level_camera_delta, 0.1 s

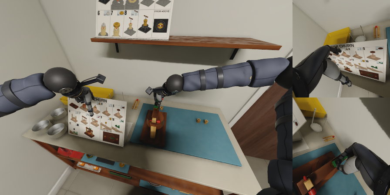R 65 390 434, -1 100 4, -31 -4 95, 6, tips 15 33 124, 16 62 125, 7 45 64, -10 42 57, -22 42 51. L -270 332 349, 0 100 0, 41 0 -91, 96, tips 15 13 123, 24 -106 124, 6 -106 125, -10 -40 66, -21 -39 59. Base. Camera 648, 0 63 78, 100 0 0

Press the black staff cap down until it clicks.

R501501499501500500494t501508498i501493498r500499501l500500500 L500500500t500500500i500501500m500500500r500500500l500500500 B500500500
